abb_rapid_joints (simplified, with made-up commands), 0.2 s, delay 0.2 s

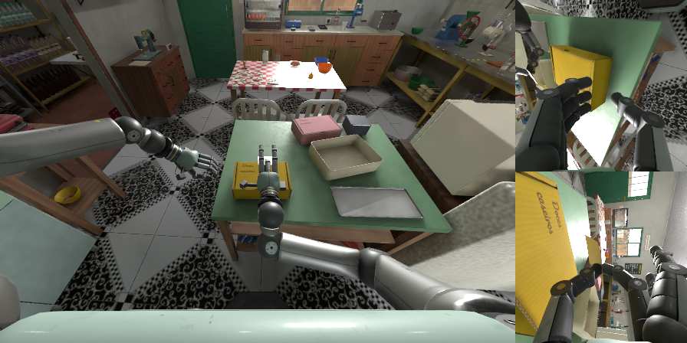R joints 28 17 -78 111 81 -40 -4, 591 -36 176, 99 0 -14, 14 0 99, 0, tips 0 -7 144, 23 77 145, 0 6 146, -23 78 145. L joints 97 53 -115 92 -39 32 52, 579 184 135, 5 -66 -75, -4 75 -66, 28, tips 0 24 145, 23 -22 147, 0 -22 146, -23 -22 146. Torso joints 717. Base. Head 0 49. Camera 133 1 661, 66 0 -75, 0 -100 0
T_ROB_R: MoveAbsJ [27.6,17.4,-77.8,110.9,80.6,-39.9,-3.9], v10, fine, tool0;
T_ROB_R: g_MoveTo 0.0;
T_ROB_R: Set_thumb [0.0,-6.6,143.7];
T_ROB_R: Set_index [23.0,77.4,145.1];
T_ROB_R: Set_middle [0.0,6.2,146.2];
T_ROB_R: Set_ring [-23.0,78.3,144.7];
T_ROB_L: MoveAbsJ [97.0,53.5,-114.7,92.4,-38.7,32.0,52.1], v10, fine, tool0;
T_ROB_L: g_MoveTo 28.5;
T_ROB_L: Set_thumb [0.0,24.2,144.9];
T_ROB_L: Set_index [23.0,-22.2,146.7];
T_ROB_L: Set_middle [0.0,-22.0,146.3];
T_ROB_L: Set_ring [-23.0,-22.0,146.5];
Set_torso [716.8];
Set_base [0.0,0.0,0.0];
Set_head [-0.1,48.7];

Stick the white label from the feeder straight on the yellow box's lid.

T_ROB_R: MoveAbsJ [27.6,17.1,-77.9,110.8,80.8,-39.8,-4.1], v20, fine, tool0;
T_ROB_R: Set_thumb [0.0,-0.1,140.5];
T_ROB_R: Set_index [23.0,77.5,145.0];
T_ROB_R: Set_middle [0.0,-8.4,138.8];
T_ROB_R: Set_ring [-23.0,78.4,144.7];
T_ROB_L: MoveAbsJ [97.1,53.7,-114.7,92.5,-38.7,32.1,52.0], v20, fine, tool0;
T_ROB_L: Set_thumb [0.0,23.6,144.6];
T_ROB_L: Set_index [23.0,-22.3,146.7];
T_ROB_L: Set_middle [0.0,-22.1,146.1];
T_ROB_L: Set_ring [-23.0,-21.5,146.5];
Set_base [0.1,0.0,0.0];
Set_head [0.0,48.7];
